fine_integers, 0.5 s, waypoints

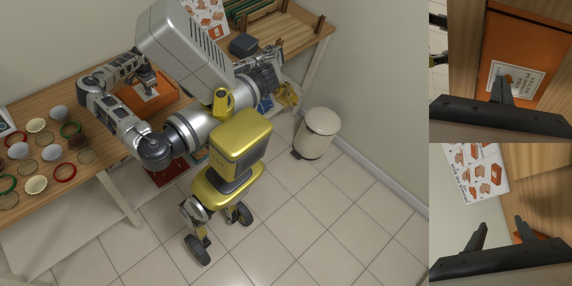R 453 -219 142, 92 -19 -34, -33 7 -94, 60. L 484 8 88, 2 0 -100, 100 -3 2, 0. Base. Camera -356 372 1007, 40 -37 -84, -66 -75 2
45330,-21946,14222,-13310,16313,-11429,6000,48393,829,8796,22412,21815,303,12,0,0,0

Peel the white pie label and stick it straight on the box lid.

45287,-21939,14308,-13303,16305,-11438,6000,49237,7947,16538,22548,21971,-10,6000,-1,2,1
